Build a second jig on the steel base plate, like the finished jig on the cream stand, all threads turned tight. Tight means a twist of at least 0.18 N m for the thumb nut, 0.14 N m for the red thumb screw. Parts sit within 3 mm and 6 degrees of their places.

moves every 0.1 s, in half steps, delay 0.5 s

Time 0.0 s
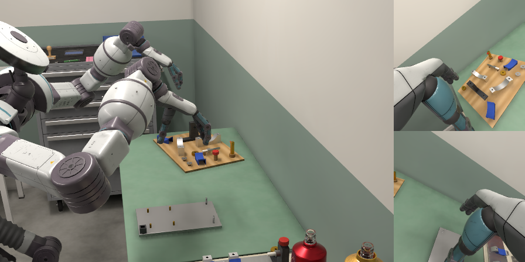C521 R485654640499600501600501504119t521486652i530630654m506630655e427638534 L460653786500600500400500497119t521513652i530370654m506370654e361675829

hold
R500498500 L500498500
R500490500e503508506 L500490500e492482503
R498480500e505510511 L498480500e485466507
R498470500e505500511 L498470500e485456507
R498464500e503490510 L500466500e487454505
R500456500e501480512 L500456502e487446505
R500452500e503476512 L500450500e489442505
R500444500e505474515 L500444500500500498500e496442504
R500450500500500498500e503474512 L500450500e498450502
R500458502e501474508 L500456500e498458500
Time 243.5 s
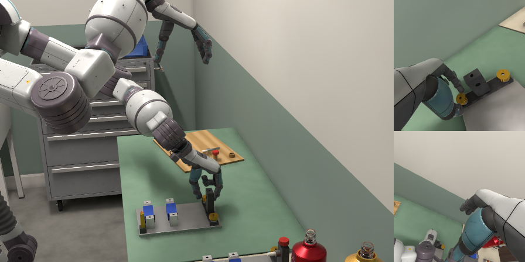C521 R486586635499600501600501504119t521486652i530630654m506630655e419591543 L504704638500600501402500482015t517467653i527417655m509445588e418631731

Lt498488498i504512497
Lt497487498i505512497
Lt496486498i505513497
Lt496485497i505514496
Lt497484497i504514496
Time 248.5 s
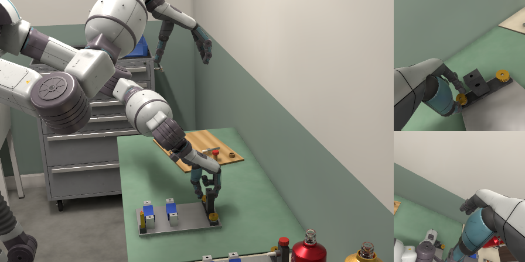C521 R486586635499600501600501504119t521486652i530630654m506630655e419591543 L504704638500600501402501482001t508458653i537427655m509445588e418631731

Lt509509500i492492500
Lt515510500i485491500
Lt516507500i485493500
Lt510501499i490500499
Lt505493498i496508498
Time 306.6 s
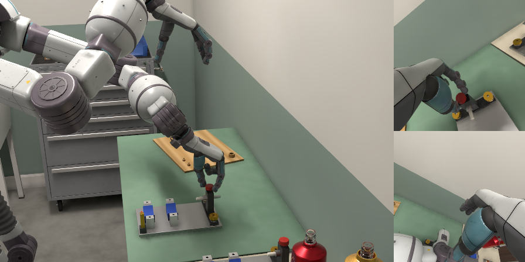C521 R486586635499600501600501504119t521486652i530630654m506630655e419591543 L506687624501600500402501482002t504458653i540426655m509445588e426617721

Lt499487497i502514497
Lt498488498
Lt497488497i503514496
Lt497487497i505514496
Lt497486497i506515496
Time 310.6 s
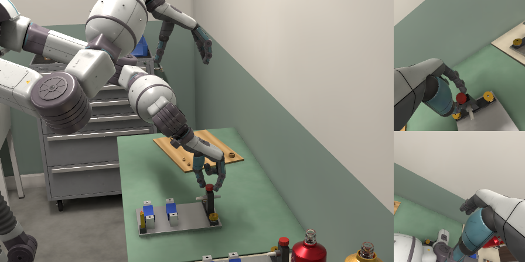C521 R486586635499600501600501504119t521486652i530630654m506630655e419591543 L506687624501600500402501482010t511463653i533421655m509445588e426617721

Lt498488497
Lt497488497i504514496
Lt496487497i505514496
Lt496486497i506515496
Lt497485498i505516496
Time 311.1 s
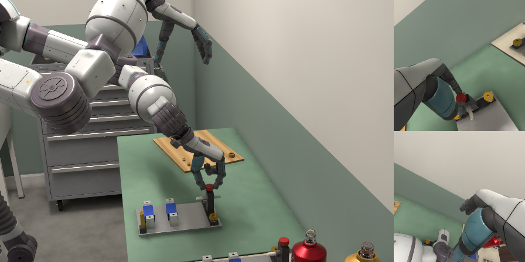C521 R486586635499600501600501504119t521486652i530630654m506630655e419591543 L506687624501600500402501482008t522462653i524422655m509445588e426616721

Lt498484498i503516496
Lt500484498i501516496
Lt502485498i499516496
Lt496499500i502503499
Lt495502500i504500499
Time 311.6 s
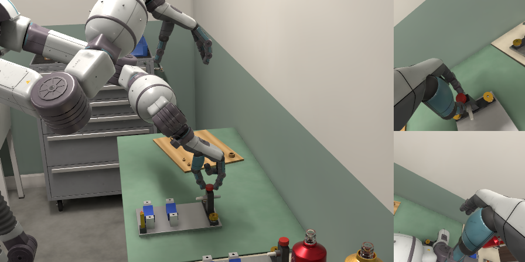C521 R486586635499600501600501504119t521486652i530630654m506630655e419591543 L506687624501600500402501482006t515460652i531423655m509445588e426616721

Lt496503500i504498499
Lt500506500i499496500
L500500500t508509500i492492500
Lt515510500i486491500
Lt516507500i486494500
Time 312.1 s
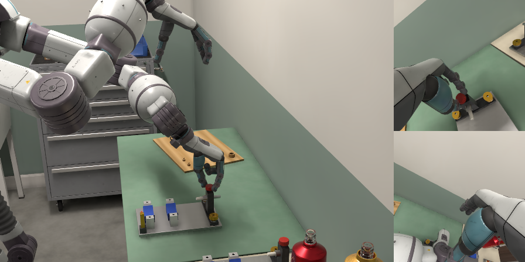C521 R486586635499600501600501504119t521486652i530630654m506630655e419591543 L506687624501600500402501482000t506455653i539428655m509445588e426616721

Lt510500500i491501500
Lt505492499i496509499
Lt502486497i500514497
Lt499487497i502515497
hold
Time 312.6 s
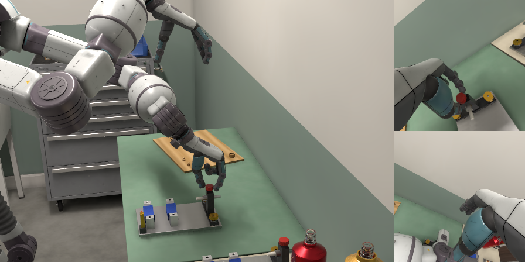C521 R486586635499600501600501504119t521486652i530630654m506630655e419591543 L506687624501600500402501482013t515465653i530419655m509445588e426617721

Lt498488497i504514496
Lt497487497i504514496
Lt496486497i505514496
Lt497485498i505515496
Lt498484498i504516496
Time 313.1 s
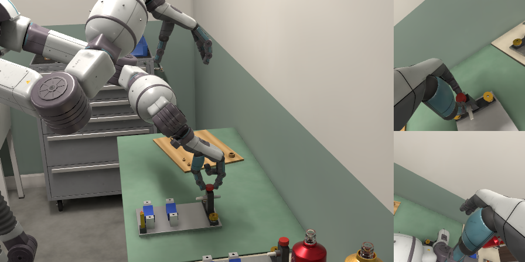C521 R486586635499600501600501504119t521486652i530630654m506630655e419591543 L506687624501600500402501482008t521462653i524422655m509445588e426617721

Lt499484498i502516496
Lt501485498i500516496
Lt496497500i502504499
Lt496501500i503501499
Lt495503500i504499499
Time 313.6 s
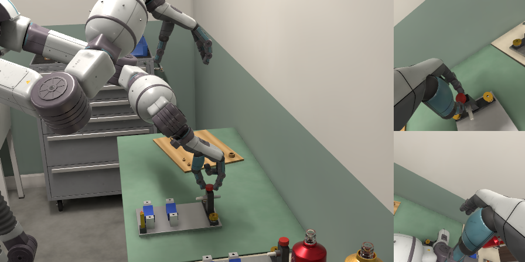C521 R486586635499600501600501504119t521486652i530630654m506630655e419591543 L506687624501600500402501482004t513459653i533424655m509445588e426617721

Lt498504500i501497500
Lt505508500i495493500
Lt513509500i488491500
Lt516508500i485493500
Lt512503500i488498500
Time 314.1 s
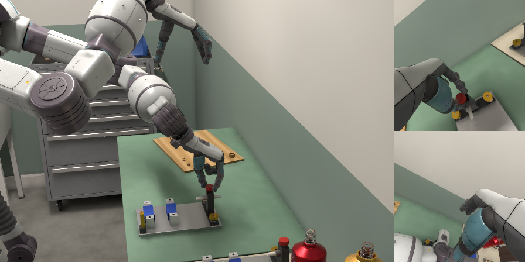C521 R486586635499600501600501504119t521486652i530630654m506630655e419591543 L506687624501600500402501482000t505456653i540428655m509445588e426617721

Lt507496499i495506499
Lt503488498i499513498
Lt502486497i501515497
Lt499488497i502514497
Lt498488497i503514496
